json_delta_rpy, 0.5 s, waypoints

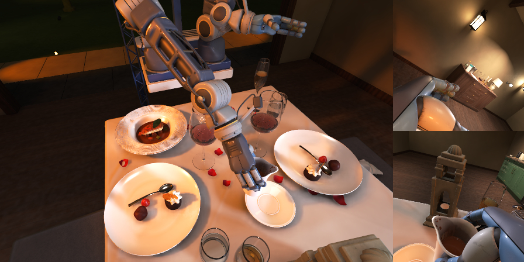R 937 -32 195, 20 53 -82, 93 -35 0, 49, tips 13 8 104, 18 68 105, 4 70 105, -10 67 102. L 658 182 418, 99 10 5, 10 -99 12, 81, tips 13 10 103, 18 -89 104, 3 -89 105, -11 -90 102. Camera 1145 -251 604, -68 21 -70, 31 95 -2

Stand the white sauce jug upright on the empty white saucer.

{"right": {"position": {"x": 12.3, "y": 70.9, "z": -71.8}, "rotation": {"roll": -0.2, "pitch": -0.4, "yaw": -14.9}, "grip": 0.42, "thumb": {"thumb_x": 0.9, "thumb_y": 29.0, "thumb_z": -6.0}, "index": {"index_x": -0.8, "index_y": -17.2, "index_z": -2.9}, "middle": {"middle_x": -0.1, "middle_y": -10.4, "middle_z": -2.0}, "ring": {"ring_x": 0.6, "ring_y": -3.9, "ring_z": -0.4}}, "left": {"position": {"x": 0.0, "y": 0.1, "z": 0.0}}}
